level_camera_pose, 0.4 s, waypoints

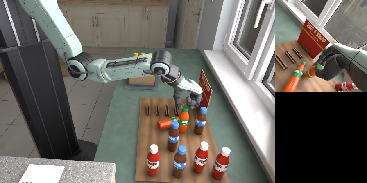R 212 520 677, 5 100 1, 97 -5 23, 26, tips 19 34 149, 31 78 150, 8 79 150, -13 48 80. Base. Camera 1467, 1 55 83, 100 -1 0
R553630419505600501597495523026t500500500i500500500m500500500r500500500 B500500500

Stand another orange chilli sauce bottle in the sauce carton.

R553633419505600501597495523005t500503500i499495500m500496500
